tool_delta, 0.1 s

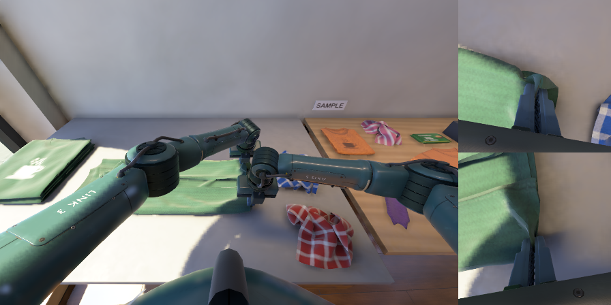R 73 499 324, -6 99 14, 100 6 1, 4. L 57 499 516, 0 94 35, 100 -1 1, 4. Base. Head 0 41. Camera 1341, 0 66 75, 100 0 0

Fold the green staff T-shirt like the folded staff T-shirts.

R501499495499499500498 L502499496500499500499 B500500500 E500500
